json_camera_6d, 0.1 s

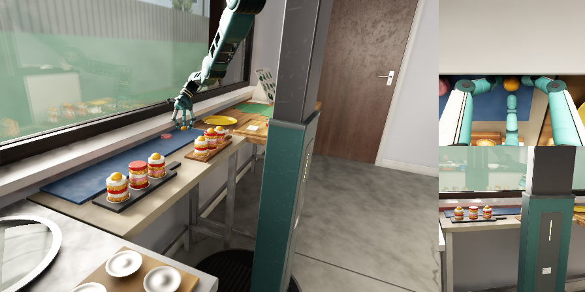R -184 -104 1401, -4 94 34, 82 -17 55, 41, tips 0 -29 152, 25 14 152, -25 14 152. Base. Camera 426, 4 -94 -35
{"arm": {"position": [-0.184, -0.104, 1.401], "rotation": [-0.576, -0.303, 0.759, 0.817, -0.168, 0.552], "gripper": 0.041, "thumb": [0.000, -0.029, 0.152], "index": [0.025, 0.014, 0.152], "middle": [-0.025, 0.014, 0.152]}, "base": [0.000, 0.000, 0.000]}

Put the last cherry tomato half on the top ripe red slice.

{"arm": {"position": [-0.184, -0.100, 1.402], "rotation": [-0.577, -0.304, 0.758, 0.816, -0.168, 0.554], "gripper": 0.041, "thumb": [0.000, -0.029, 0.152], "index": [0.025, 0.014, 0.152], "middle": [-0.025, 0.014, 0.152]}, "base": [0.000, 0.000, 0.000]}
